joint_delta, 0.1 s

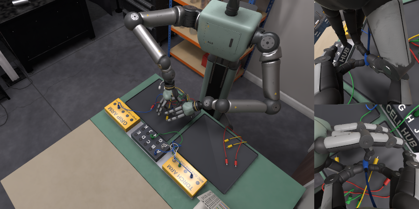R joints 106 40 -126 123 -39 -17 -151, 497 -97 88, 31 32 -90, 71 -70 0, 8, tips 0 -15 129, 23 88 140, 0 10 131, -23 89 139. L joints 33 32 -57 111 -35 -25 104, 505 -91 76, 37 -77 -52, -85 -5 -53, 7, tips 0 15 128, 23 -76 146, 0 -10 131, -23 -77 145. Torso joints 807. Base. Camera 1237 267 1271, -50 -32 -81, -52 85 -1

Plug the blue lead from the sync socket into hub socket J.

R500500500500500501500492t500518488i500493504m500472478r500493504 L500500500500500500499499t500501500i500501500m500500500r500501500 B500500500
